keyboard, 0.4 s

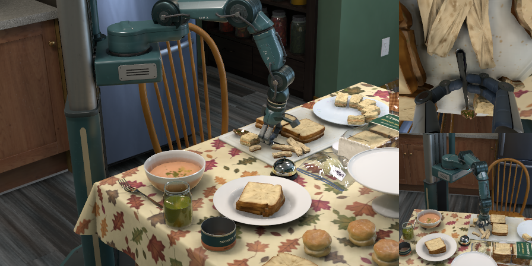R 190 907 1909, -14 98 12, -60 1 -80, 5, tips 0 -12 108, 10 8 109, -10 8 109. Camera 918, -1 41 91, 100 3 0

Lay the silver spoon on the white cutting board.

> z16 thumb 0 -6 0 index 0 8 0 middle 0 6 0
